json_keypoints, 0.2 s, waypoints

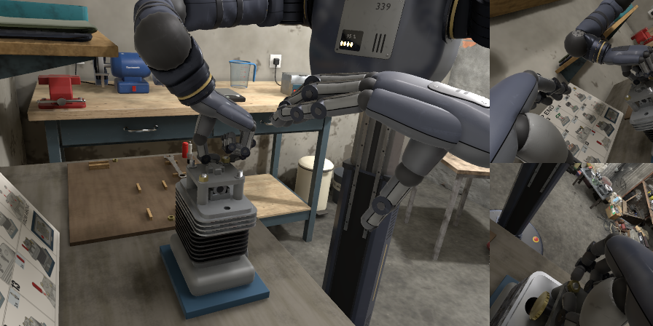R 469 -52 1053, 0 0 -100, -92 40 1, 6, tips 18 32 105, 18 63 107, 6 44 68, -10 41 61, -21 40 55. L 594 196 1165, 3 -64 -76, -4 76 -65, 96, tips 15 12 123, 21 -106 124, 4 -107 125, -13 -107 121, -28 -103 103. Base. Camera 895 335 1286, -72 -58 -36, -65 76 7
{"right": {"points": [469.6, -52.6, 1173.3, 481.1, -57.3, 1053.3, 457.1, -46.9, 1053.4], "thumb": [18.2, 32.2, 105.3], "index": [17.8, 63.0, 107.4], "middle": [6.5, 43.8, 67.9], "ring": [-9.8, 40.6, 60.8], "little": [-21.4, 40.3, 55.0]}, "left": {"points": [590.2, 273.9, 1257.1, 592.0, 240.7, 1128.0, 596.1, 152.3, 1202.9], "thumb": [15.3, 12.4, 122.9], "index": [21.3, -105.8, 124.2], "middle": [4.4, -106.6, 125.0], "ring": [-12.6, -106.9, 121.5], "little": [-27.9, -103.0, 103.0]}, "base": [0.0, 0.0, 0.000]}

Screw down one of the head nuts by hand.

{"right": {"points": [468.6, -52.6, 1173.2, 479.6, -53.8, 1053.1, 456.2, -50.8, 1053.2], "thumb": [17.2, 34.2, 105.3], "index": [17.8, 61.0, 106.4], "middle": [6.5, 43.8, 73.9], "ring": [-9.8, 40.6, 65.7], "little": [-21.4, 39.3, 59.1]}, "left": {"points": [590.1, 273.6, 1257.4, 591.9, 240.4, 1128.3, 596.0, 151.9, 1203.3], "thumb": [15.8, 11.6, 123.5], "index": [21.3, -106.0, 124.3], "middle": [3.9, -106.0, 125.4], "little": [-28.1, -104.7, 102.5]}, "base": [-0.1, 0.0, 0.000]}
